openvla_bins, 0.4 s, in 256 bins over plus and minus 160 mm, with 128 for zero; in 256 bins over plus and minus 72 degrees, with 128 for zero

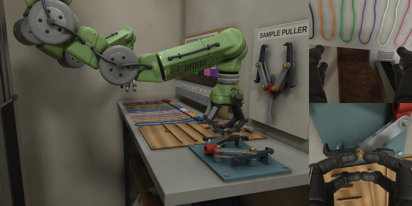R 206 89 704, -1 97 25, -100 2 -9, 8, tips 18 -12 130, 18 12 131, -18 7 128, -18 -6 128. L -136 -80 1205, 1 98 18, 31 17 -94, 126, tips 18 74 147, 18 -74 147, -18 -74 147, -18 74 147. Base. Camera 259, -1 -98 -18

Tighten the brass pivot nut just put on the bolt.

139 129 124 128 211 143 0 128 128 128 128 129 129 128 129 128 128 127 128 128 128 128 128 128 128 255 128 128 128 128 128 128 128 128 128 128 128 128 128 128 128
